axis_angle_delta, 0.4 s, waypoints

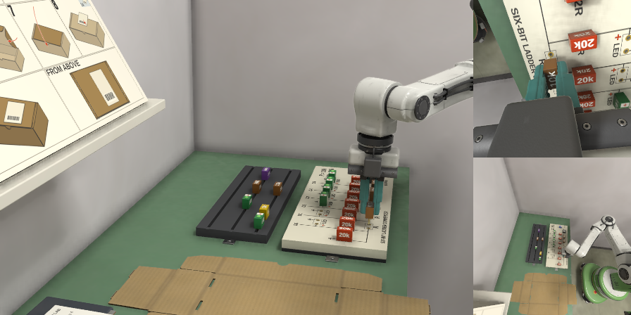R 665 -153 43, 0 0 -100, 100 1 0, 15. Base. Camera 615 1076 530, 25 -92 -30, -97 -26 0

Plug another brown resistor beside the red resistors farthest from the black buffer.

position: 0.0 0.0 -1.1; gripper: 0.0
base: 0.0 0.0 0.0
